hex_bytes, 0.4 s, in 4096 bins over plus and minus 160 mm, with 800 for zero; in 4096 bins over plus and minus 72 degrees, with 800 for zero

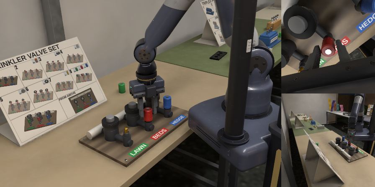R -2 560 986, 0 100 0, 94 0 35, 37. Base. Camera 646, -2 44 90, 100 5 0

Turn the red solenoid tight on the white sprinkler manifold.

8098027FB8017FA3F4A92800800800
